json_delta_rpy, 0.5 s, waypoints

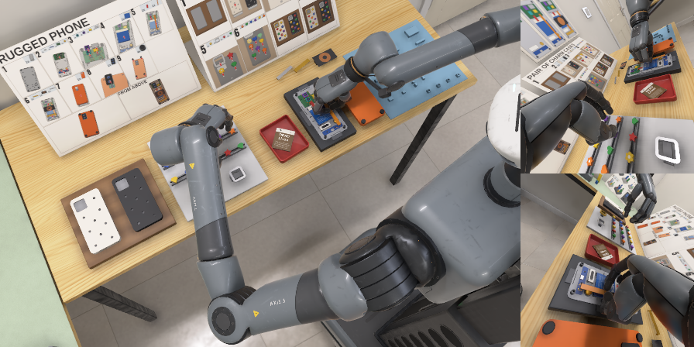R 474 -65 33, -1 1 -100, 44 90 0, 0, tips 17 36 107, 24 52 109, 6 45 65, -13 42 58. L 560 211 104, 4 -18 -98, -49 86 -17, 21, tips 17 -28 123, 25 -66 125, 6 -65 125, -14 -66 121. Base. Camera 62 438 1147, 32 -21 -93, -61 -79 -3

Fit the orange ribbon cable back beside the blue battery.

{"right": {"position": {"x": 0.4, "y": 1.1, "z": -7.1}, "rotation": {"roll": -1.4, "pitch": 0.8, "yaw": 0.0}, "thumb": {"thumb_x": 0.9, "thumb_y": 2.8, "thumb_z": -1.2}, "index": {"index_x": 0.2, "index_y": -2.3, "index_z": -1.8}, "middle": {"middle_x": 0.0, "middle_y": 0.0, "middle_z": -0.1}, "ring": {"ring_x": 0.2, "ring_y": -0.8, "ring_z": 0.4}}, "left": {"position": {"x": 0.3, "y": 0.3, "z": -0.3}, "grip": 0.22, "thumb": {"thumb_x": -0.2, "thumb_y": -0.4, "thumb_z": 0.1}, "index": {"index_x": -0.3, "index_y": -0.2, "index_z": 0.0}, "middle": {"middle_x": 0.0, "middle_y": 0.1, "middle_z": -0.2}, "ring": {"ring_x": -0.3, "ring_y": 0.0, "ring_z": 0.0}}}
